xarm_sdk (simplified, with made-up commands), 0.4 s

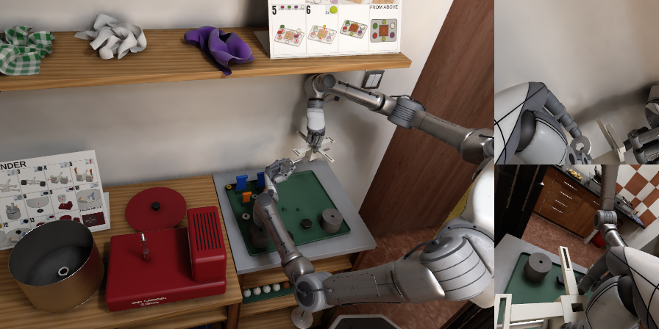R 647 -161 1063, -2 0 -100, -64 77 2, 18, tips 15 28 133, 18 77 135, 7 48 68, -11 46 60. L 674 -52 1014, -24 -93 26, -97 25 0, 12, tips 16 -33 135, 17 -72 135, 7 -49 68, -11 -47 60. Base. Camera 176 842 1915, 46 -58 -67, -74 -67 7
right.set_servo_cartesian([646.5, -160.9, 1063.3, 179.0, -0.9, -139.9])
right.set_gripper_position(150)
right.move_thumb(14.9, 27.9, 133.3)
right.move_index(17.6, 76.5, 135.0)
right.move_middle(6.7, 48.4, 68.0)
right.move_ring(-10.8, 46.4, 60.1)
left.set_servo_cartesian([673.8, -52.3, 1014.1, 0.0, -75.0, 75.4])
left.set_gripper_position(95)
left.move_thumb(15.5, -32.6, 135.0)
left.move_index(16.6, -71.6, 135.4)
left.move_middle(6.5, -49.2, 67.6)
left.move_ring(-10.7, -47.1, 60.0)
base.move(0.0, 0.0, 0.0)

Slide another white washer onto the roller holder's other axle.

right.set_servo_cartesian([646.3, -160.7, 1063.8, 179.0, -0.9, -139.9])
right.set_gripper_position(29)
right.move_thumb(21.9, 68.9, 115.3)
right.move_index(22.9, 33.8, 116.2)
right.move_middle(6.7, 48.5, 68.0)
right.move_ring(-10.8, 45.6, 60.7)
left.set_servo_cartesian([670.9, -60.8, 1014.4, 0.9, -76.1, 74.0])
left.set_gripper_position(0)
left.move_thumb(15.6, -44.3, 132.0)
left.move_index(18.0, -60.6, 132.5)
left.move_middle(6.5, -49.3, 67.7)
left.move_ring(-10.7, -47.2, 60.0)
base.move(0.0, -0.1, 0.0)
